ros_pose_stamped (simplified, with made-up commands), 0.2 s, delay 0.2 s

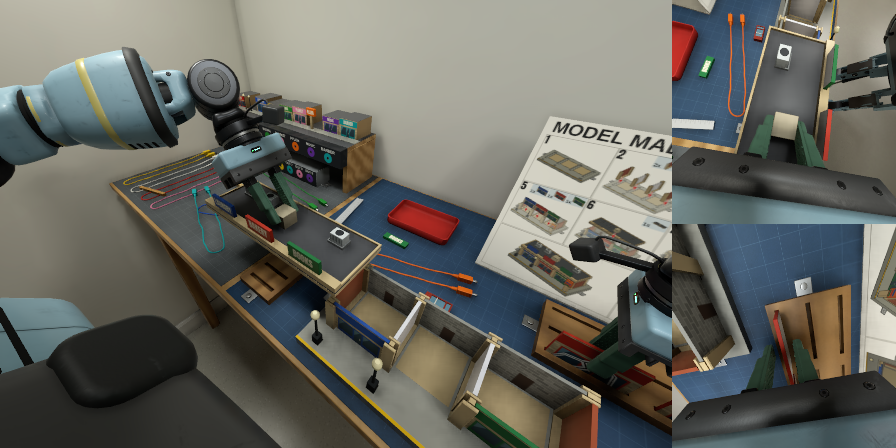R 530 -162 38, 1 0 -100, 99 -11 1, 26. L 455 320 126, -6 -57 -82, -99 11 0, 30. Base. Camera 206 47 387, 65 43 -63, 55 -84 0
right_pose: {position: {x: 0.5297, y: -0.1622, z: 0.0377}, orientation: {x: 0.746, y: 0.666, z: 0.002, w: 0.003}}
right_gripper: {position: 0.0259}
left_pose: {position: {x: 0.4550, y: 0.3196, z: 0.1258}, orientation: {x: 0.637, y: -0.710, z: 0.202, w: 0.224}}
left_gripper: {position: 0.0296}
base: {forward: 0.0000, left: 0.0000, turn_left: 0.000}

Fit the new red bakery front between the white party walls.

right_pose: {position: {x: 0.5255, y: -0.1940, z: 0.0855}, orientation: {x: 0.746, y: 0.666, z: 0.002, w: 0.003}}
left_pose: {position: {x: 0.4548, y: 0.3197, z: 0.1266}, orientation: {x: 0.637, y: -0.709, z: 0.202, w: 0.224}}
left_gripper: {position: 0.0000}
base: {forward: 0.0000, left: 0.0001, turn_left: 0.000}
